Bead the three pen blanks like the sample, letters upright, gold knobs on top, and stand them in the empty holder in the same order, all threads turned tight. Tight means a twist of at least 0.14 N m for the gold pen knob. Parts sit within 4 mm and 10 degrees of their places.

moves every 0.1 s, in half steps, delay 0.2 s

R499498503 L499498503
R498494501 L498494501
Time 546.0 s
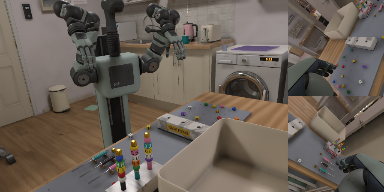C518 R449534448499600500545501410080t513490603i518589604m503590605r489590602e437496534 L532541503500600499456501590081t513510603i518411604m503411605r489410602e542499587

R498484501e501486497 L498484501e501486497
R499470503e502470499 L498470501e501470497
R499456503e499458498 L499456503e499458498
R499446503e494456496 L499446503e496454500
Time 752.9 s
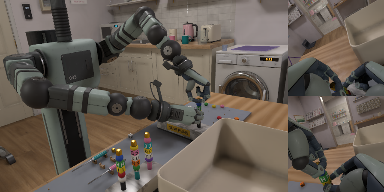C518 R539575419566537565570500429005t513525605i513549606m505537562r492534555e420542403 L540567419492597475404500529000t515469590i517461590m505463553r491465548e502497501

Rt501517494i503482492 Lr500499499
Rt501512496i502489496m500500497r500500497 Lt501491496i502508495
Rt500509498i500491497m500500497 Lt501492497i502506496
Rt500509497i499490496r500500498 Lt500497498i500501498m500500502r500501502
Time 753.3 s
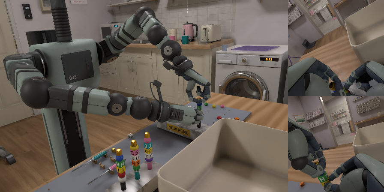C518 R539576419566538565570500429000t513528604i516544605m505537560r492534554e420542403 L540567419492597475404500529000t515468590i517460591m505462552r491464547e502497501

Rt501511497i500488495m500500497r500500498 Lt500505500i499490500m500501505r500501504
Lt499511501i497482501m500503507r500503506
Lt500511501i498483501m500501507r500502506
Rt502512496i502487495m500501498r500501498 Lt499508501i498488501r500501505
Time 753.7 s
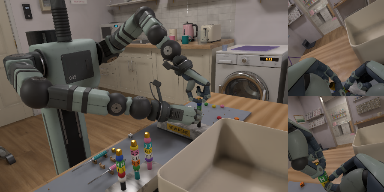C518 R539575419566537565570500429000t512528604i514544605m505537557r492534551e420542403 L540567419492597475404500529000t515469590i516458590m505462554r491465548e502497501

Lm500499503
Li500499500
L499498503497498499500m500500502
L500498504492490502500
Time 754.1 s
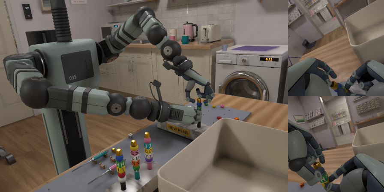C518 R538575419566537565570500429000t512528604i514544605m505538555r492534549e420542403 L540567419492597475404500529014t514479591i514441592m505464561r491466555e502497501

L498498505482482504500
L499500507470468506500
L497502508458456505500t501498500i500502500
Rt503511496r500501499 L497502508450450502500t501497499i501502499
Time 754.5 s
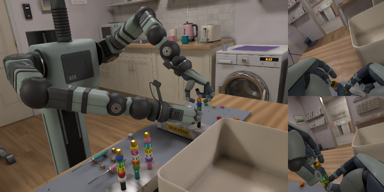C518 R538575419566537565570500429000t512529604i514544605m505538554r492535549e420542403 L540567419493595468402500522015t514480591i514441592m505464563r491466555e503497503

L496502506451452499500t501494498i501506498m500500498r500500498
L497500504461462497500t500499500i500501500m500500499r501500500
L496500502474474497500t500499499i500502500
L497500504488486497500t500502501i500498501m500500501r500500501
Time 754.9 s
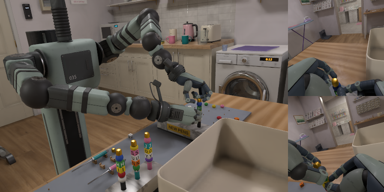C518 R539575419566537565570500429000t512529604i514544605m505538554r492535548e420542403 L540567419507579439401500488011t514477590i515444591m505464562r491466555e506499505

Li500498501
hold
Lt500501500
hold
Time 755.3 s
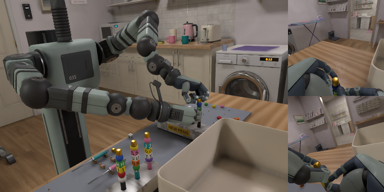C518 R538575419566537565570500429000t512528604i514544605m505538554r492536548e420542403 L540567419517571431403500476011t514477590i515444591m505464562r492466555e505501503

hold
L501498502
L504498503
hold
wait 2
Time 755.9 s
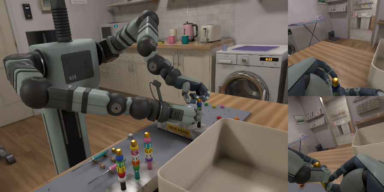C518 R539575419566537565570500429000t512528604i514544605m505538554r492536548e420542403 L540567419517571431403500476012t514478590i515443592m505464562r492466555e505501503

Rt503511497i503487494m500499501r500500501 L502498508
Rm500499502r500499502 L504498513t500498500i500502500
Rt502512497i501486494r500499503 Lt500495500i500505500
Rt500515495i495488494m500500502 L501496506i500505500
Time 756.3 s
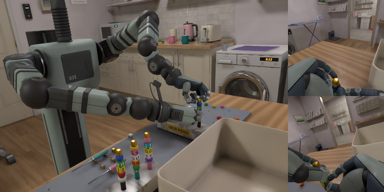C518 R538576419566538565570500429000t514528604i519543605m505537555r492536548e420542403 L541567420517571431403500476012t514478590i515443592m505464562r492466555e506501503

Rt501515495i496487494 L499496503i500505500
Ri502484492 Li501505500
Rt503514495i502484493 Lt500503500i501505500
Rt501507498i501492497 Lt500499499i501504498
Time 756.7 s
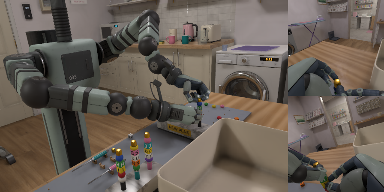C518 R539575419566537565570500429000t512532603i514541604m505537557r492535551e420542403 L542566421517571431403500476005t514473591i515448592m505464562r492466555e506500504

Rt501501500i500499500m500500501r500500501 Lt501489494i502512492m500500498r500500498
Rm500500502 Lt503480488i504518486m500500497
Rt502499502i499506502m500500505r500499505 Lt502483490i502516488r500500497
Rt502501502 Lt502486493i500514491m500500497
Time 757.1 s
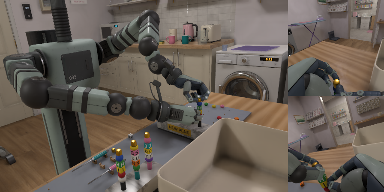C518 R538575419566537565570500429000t511533603i515539604m505537557r492535551e420542403 L542567421517571431403500476001t514472589i518453590m505463562r492466554e506501504

Rt502502501 Lt502486494i502515491m500500497r500500498
Rt502505500 Lt503484492i503517489r500500498
Rt502513495i502486495r500500499 Lt503484489i503515487m500500498r500500498
Rt504525487i505473486m500500497r500500498 Lm500500498r500500498
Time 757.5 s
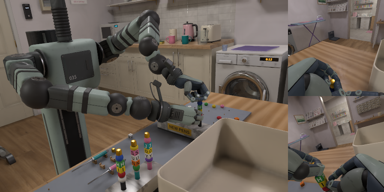C518 R539576419566537565570500429000t512533605i514545606m505537562r492534556e420542403 L542566420517571431403500477000t515466588i517458590m505463557r492466552e506501504

Rt503520491i504479490r500500497 Lt503481487i504518485m500500498r500500498
Rt503512495i502489495 Lm500500498r500499498
R499498503t503502499i501500500m500500497r500500498 L499498503t503481487i504519485m500500498r500499498
Rt503501499r500500498 Lt504480485i505520483
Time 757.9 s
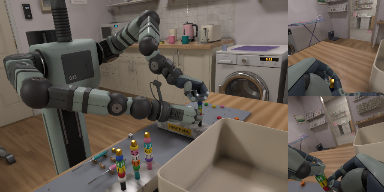C518 R539576420566537565571500429000t509535604i515540604m505537559r492534553e420542403 L542566420517571431403500477000t515465589i516458590m505463555r492466549e506501504

Ri501500500m500500497r500500498 Lt504479484i505520482r500499499
Rm500500499r500501498 Li505520481
Ri500498499r500501499 Lt504478483r500499499
hold
Rt502499500i500501500m500500501r500500501 Lt503483488i504515486m500500501r500500501
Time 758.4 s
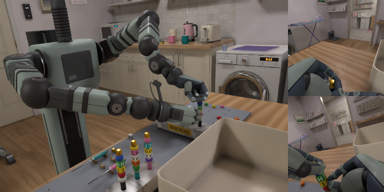C518 R539576420566537565570500429000t510534603i515543605m505537556r492534550e420542403 L542566420517571431403500477000t515465590i516459591m506463553r492464547e506501503

Rt502491501i499510501m500500504r500500503 Lt501497497i501500496m500502503r500501504
Rt502484501i499518501m500500505r500499505 Lt499512501i498485500m500500505r500502507
Rt502483501i498517500m500500505 Lt499515501i497482500m500500508r500500506
Li498484501m500499507r500501505
Rt500495500 Lt499509501i498492501
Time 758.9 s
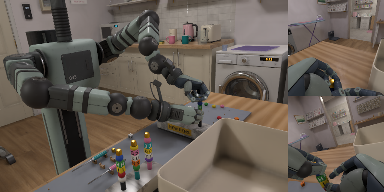C518 R539575420566537565570500429008t512525604i514554606m505537560r492534554e420542403 L542566420517571431403500477000t515469589i516452591m506464557r492466552e506501503

Rt500499500i499501500 Li500498500
Rt500501500 Lt500501500
hold
hold
hold
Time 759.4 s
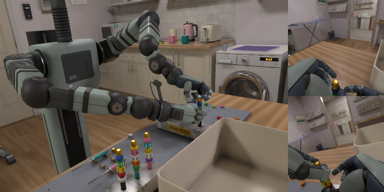C518 R539576420566537565570500429018t513518604i513561606m505537562r492534555e420542404 L542566420517571431403500476016t514480591i514441591m506463562r492466555e506501504

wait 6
R496498502 L496498502
hold
hold
R498498501 L498498501
hold
L498498501500502500500
L501500506500520500500
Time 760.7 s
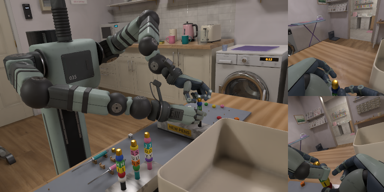C518 R539576420566537565570500429018t513518604i513561606m505537562r492534555e420542403 L542566420517571431403500476016t514480591i514441591m506463562r492466555e506501503

L504500513498544501500
L506500513499568503500
L505498506499584503500
L504494500498592501500
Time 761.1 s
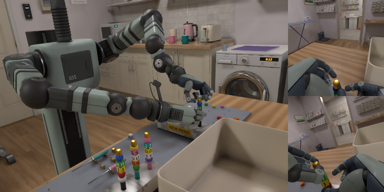C518 R538576420566537565570500429018t513518604i513561606m505537562r492534555e420542403 L542567421501571429400500498016t514480591i514441591m506463562r492466555e510500511

R497498499 L503494496497596499500
L500496496497594499500
L500498496497590499500
L498500496497580499500
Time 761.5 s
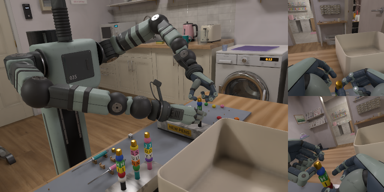C518 R539575420566538565570500429018t513518604i513561606m505537562r492534555e420542403 L542566421458571443420499559016t514480591i514441591m506463562r492466555e518505526

L496500497498568501500
L496500500500548500500
L495500503500522500500
hold
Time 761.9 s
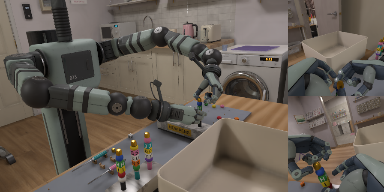C518 R539576420566538565570500429018t513518604i513561606m505537562r492534555e420542403 L542566421435571473462500593016t514480591i514441591m506463562r492466555e519519516

hold
L497498504500500500500
hold
hold
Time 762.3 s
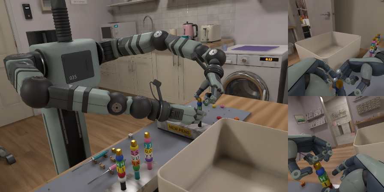C518 R539575420566538565570500429018t513518604i513561606m505537562r492534555e420542403 L541566421433571476467500594016t514480591i514441591m506463562r492466555e518523512

hold
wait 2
R496496500
R489490492
R482486486
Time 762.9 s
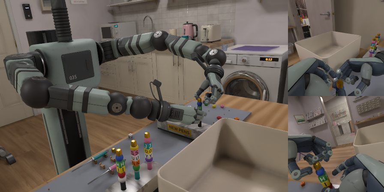C518 R539575420566538565570500429018t513518604i513561606m505537562r492534555e420542403 L541567421433571477467500595016t514480591i514441591m506463562r492466555e518523512

R486496489
R493506495
R498508501
hold
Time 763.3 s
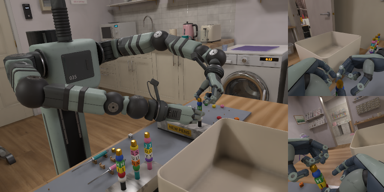C518 R536574418566537565570500429018t513518604i513561606m505537562r492534555e417541402 L541566421433571477467500594016t514480591i514441591m506463562r492466555e518523512

hold
hold
L492498502t501496500i500503500
L492500502t501495500i500505500
hold
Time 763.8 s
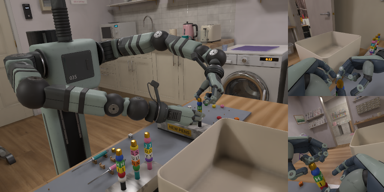C518 R537575418566537565570500429018t513518604i513561606m505537562r492534555e418541402 L541567421433571477467500594016t514480591i514441591m506463562r492466555e518523512

L495500503500498500500i500505501
L495498503500486500500i501505500
L495498503500470500500t500499500i501505500
L495496503500450500500t500498500i501505500e508452554
